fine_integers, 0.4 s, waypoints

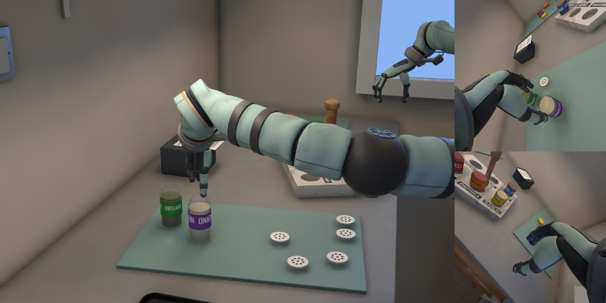R 631 -238 147, 0 0 -100, 80 61 0, 54, tips 13 6 105, 20 72 105, 5 73 105. L 609 506 124, 0 -1 -100, -87 49 -1, 56, tips 13 -5 105, 20 -74 105, 5 -74 105. Base. Camera -95 1113 530, 67 -65 -35, -70 -72 -1
63122,-23836,14667,13927,28137,31,5408,1301,563,10487,2034,7197,10533,537,7265,10508,60879,50597,12420,-15790,27157,-99,5646,1298,-463,10479,2027,-7353,10547,501,-7385,10536,0,0,0

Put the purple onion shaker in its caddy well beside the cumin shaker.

63105,-23850,14674,13929,28142,56,5469,1305,470,10485,2031,7218,10532,533,7271,10503,60839,50439,11746,-15793,27155,-99,5640,1282,-476,10481,2024,-7373,10546,495,-7441,10527,-2,4,5
